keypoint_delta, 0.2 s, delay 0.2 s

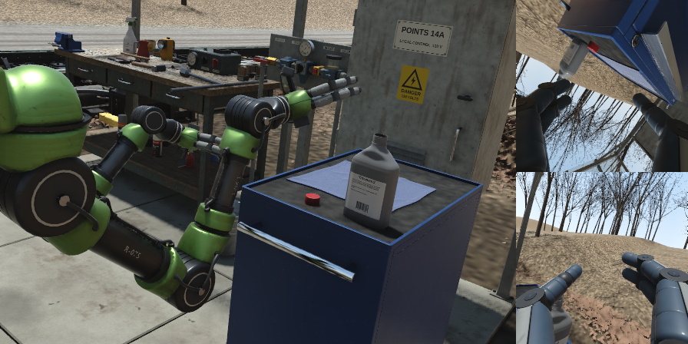R 210 179 1114, 92 -36 16, 3 -36 -93, 52, tips 0 -35 146, 12 34 147, -12 34 147. L -37 428 1383, 97 20 -15, 4 46 89, 81, tips 0 50 146, 12 -49 147, -12 -49 147. Camera 1428, 3 32 95, 100 -10 0

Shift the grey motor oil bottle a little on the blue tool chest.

R558445561491662488511687474t500500500i500500500m500500500 L534445497516469472467519452t500500500i500500500m500500500
